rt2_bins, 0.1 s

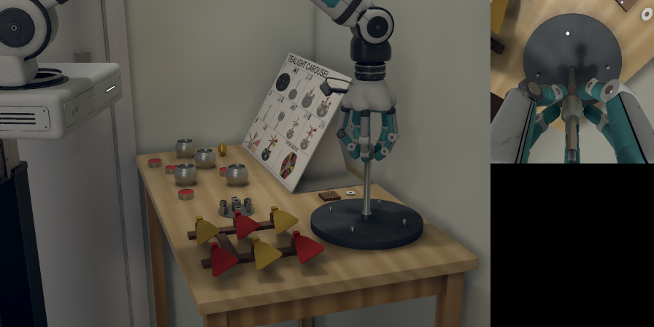R 680 177 944, 0 0 -100, 99 16 0, 30, tips 0 -23 147, 23 -7 147, 13 19 146, -14 19 146, -22 -7 147. Base. Camera 655 -1158 1357, -16 94 -31, 99 16 -3

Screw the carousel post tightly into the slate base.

0 128 128 129 129 127 125 221 128 130 128 127 129 128 127 127 128 129 126 128 129 129 128 128 128 128
